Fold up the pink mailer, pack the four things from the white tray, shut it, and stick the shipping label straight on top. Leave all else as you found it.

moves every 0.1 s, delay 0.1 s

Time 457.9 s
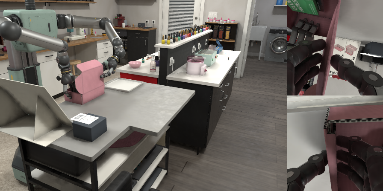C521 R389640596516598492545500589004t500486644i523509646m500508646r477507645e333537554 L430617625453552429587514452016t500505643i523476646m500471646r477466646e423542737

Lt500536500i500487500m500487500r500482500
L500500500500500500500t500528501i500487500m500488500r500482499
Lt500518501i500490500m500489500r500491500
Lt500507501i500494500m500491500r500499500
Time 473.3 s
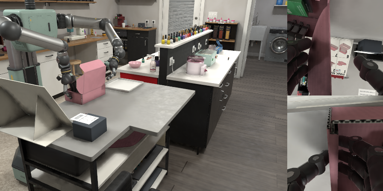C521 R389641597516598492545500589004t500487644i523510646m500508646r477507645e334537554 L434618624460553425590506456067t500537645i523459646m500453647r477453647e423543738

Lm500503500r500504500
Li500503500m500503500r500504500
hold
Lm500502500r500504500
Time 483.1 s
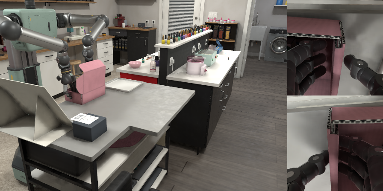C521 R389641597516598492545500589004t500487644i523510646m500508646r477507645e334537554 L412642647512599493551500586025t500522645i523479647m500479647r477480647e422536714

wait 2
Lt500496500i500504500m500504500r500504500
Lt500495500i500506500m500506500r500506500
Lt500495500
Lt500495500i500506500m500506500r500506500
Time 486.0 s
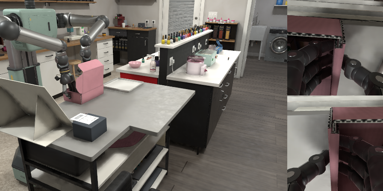C521 R387640597516598493540500591004t500487644i523510646m500509646r477507645e333537553 L409642648513599493546500589004t500512644i523491646m500491646r477491646e422537714

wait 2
Rt500510496i500493498m500493497r500496498
Rt500499500i500499500m500499500r500499500
Ri500501500m500501500r500501500
hold
Rt500499500i500501500m500501500r500501500
Rm500501500r500501500
Rt500495500i500505500m500505500r500505500
Rt500491500i500510499m500511499r500512500
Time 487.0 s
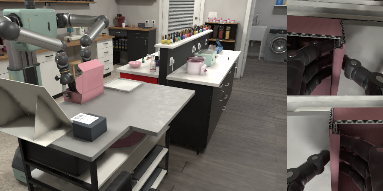C521 R387641597516599493540500592009t500485645i523513647m500511647r477510646e333537553 L409642648513599493546500589004t500512644i523491646m500491646r477491646e422537714

Rt500492500i500510499
Rt500495500i500506500m500507500r500508501
Ri500502500
Ri500499500
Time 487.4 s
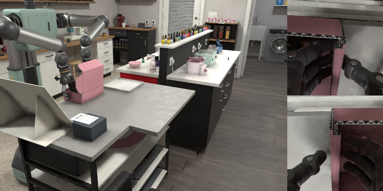C521 R387641597516599493540500592027t500477645i523521646m500522647r477521647e333537553 L409642648513599493546500589004t500512644i523491646m500491646r477491646e422537714

Ri500499500
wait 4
R501500501
hold
hold
R500499501
hold
R500497501t500498500i500502500m500502500r500502500
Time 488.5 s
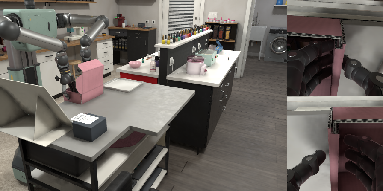C521 R387641597516599493540500592027t500477645i523521646m500522647r477521647e333537553 L409642648513599493546500589004t500512644i523491646m500491646r477491646e422537714

R500483500t500495500i500505500m500505500r500506500
R500468500500499500500t500491500i500509500m500508500r500509500
R498465497499497498500t500489500i500511500m500511500r500511500
R496470493498494496500t500489500i500511500m500511500r500510500
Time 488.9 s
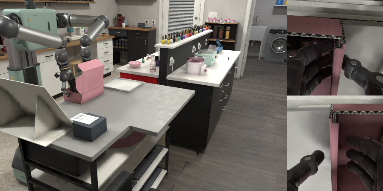C521 R387630597517598493538500592041t500470645i523529647m500529647r477529647e330531552 L409642648513599493546500589004t500512644i523491646m500491646r477491646e422537714

R494478488497490493500r500507500
R492484485497487490500m500504500e465492483
R490488483496486489500
R491488483496486489500
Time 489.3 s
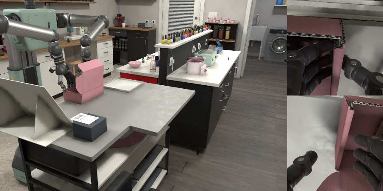C521 R384623591529595493524500597055t500463645i523536646m500536647r477535647e316528545 L409642648513599493546500589004t500512644i523491646m500491646r477491646e422537714

R492488483497485489500
R494490483497485489500
R502493482500486488500
R510496481503486488500
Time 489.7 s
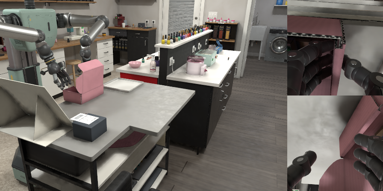C521 R382618582548588498500502600055t500463645i523536646m500536647r477536647e293531539 L409642648513599493546500589004t500512644i523491646m500491646r477491646e422537714

R515497480504486487500
R516498481505486487500
R516497481505486487500
R516497481504486487500
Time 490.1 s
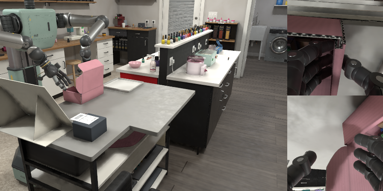C521 R389617574561578515479498598055t500463645i523536646m500536647r477536647e278537539 L409642648513599493546500589004t500512644i523491646m500491646r477491646e422537714

R516498481504486487500
R515498481504486488500
R515498480504486488500
R516498481504487488500e511503499
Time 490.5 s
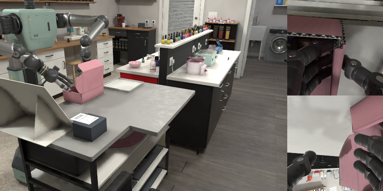C521 R394616566568566531461498592055t500463645i523536646m500536647r477536647e276539539 L409642648513599493546500589004t500512644i523491646m500491646r477491646e422537714

R518499483504488489500e518503499
R521500487504490491500
R527502493502494494500
R530503499
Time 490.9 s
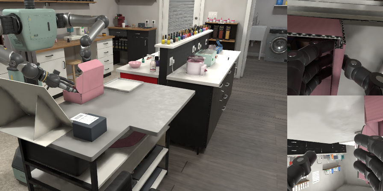C521 R404616559571553546446500584055t500463645i523536646m500536647r477536647e285541539 L409642648513599493546500589004t500512644i523491646m500491646r477491646e422537715

R521502502
R507500502
hold
hold
